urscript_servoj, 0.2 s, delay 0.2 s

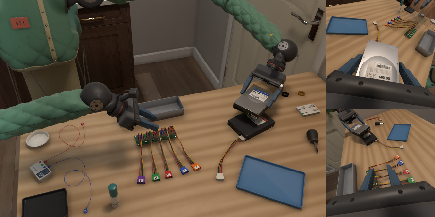R joints 72 14 -77 100 -112 48 6, 722 317 147, 17 78 -60, 98 -21 0, 36. L joints 11 87 -20 83 -40 67 -83, 686 734 99, 37 -70 -61, -88 -48 1, 102. Torso joints 618. Camera 1407 99 863, -69 25 -67, 34 94 0
servoj([1.2545, 0.2386, -1.3372, 1.7467, -1.9478, 0.8430, 0.1083]) # right
rq_move(171) # right
servoj([0.1983, 1.5144, -0.3417, 1.4444, -0.6913, 1.1733, -1.4516]) # left
rq_move(19) # left
set_torso([0.618])

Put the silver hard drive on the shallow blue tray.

servoj([1.2539, 0.2409, -1.3367, 1.7497, -1.9496, 0.8428, 0.1101]) # right
servoj([0.4402, 1.3401, -0.4066, 1.4466, -1.0403, 0.9851, -1.0210]) # left
rq_move(42) # left
